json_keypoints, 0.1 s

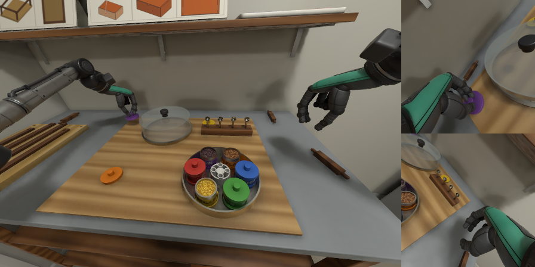R 573 -239 146, 1 0 -100, 94 34 1, 23, tips 15 27 124, 23 66 125, 6 66 125, -10 40 66, -22 39 60. L 759 384 72, 0 0 -100, -94 34 -1, 7, tips 15 -34 125, 24 -56 125, 6 -56 126, -10 -40 62, -21 -39 56. Base. Camera 250 10 329, 81 10 -58, 10 -99 -4
{"right": {"points": [572.5, -239.1, 266.4, 553.0, -246.1, 146.2, 593.7, -231.4, 146.5], "thumb": [14.8, 27.5, 124.4], "index": [23.3, 65.6, 125.0], "middle": [6.4, 65.9, 125.5], "ring": [-10.0, 40.2, 66.1], "little": [-21.7, 39.4, 59.7]}, "left": {"points": [758.8, 384.1, 191.5, 746.6, 388.3, 71.5, 771.9, 379.2, 71.6], "thumb": [15.3, -34.0, 124.7], "index": [23.8, -56.1, 125.5], "middle": [5.9, -55.6, 125.5], "ring": [-9.9, -40.4, 62.4], "little": [-20.8, -39.0, 56.1]}, "base": [0.0, 0.0, 0.000]}

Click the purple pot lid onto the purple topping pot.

{"right": {"points": [572.3, -239.1, 266.0, 552.8, -246.2, 145.9, 593.6, -231.4, 146.2], "thumb": [14.5, 27.8, 124.6], "index": [23.7, 65.2, 125.5], "middle": [6.3, 65.7, 125.7], "ring": [-10.3, 40.2, 65.9], "little": [-21.5, 39.4, 59.8]}, "left": {"points": [738.6, 351.0, 225.7, 729.6, 353.8, 105.6, 748.5, 347.1, 105.7], "thumb": [16.3, -49.2, 120.0], "index": [22.5, -49.2, 123.0], "middle": [5.5, -48.7, 122.2], "ring": [-9.9, -40.4, 59.7], "little": [-20.3, -39.6, 53.8]}, "base": [0.0, -0.2, 0.001]}
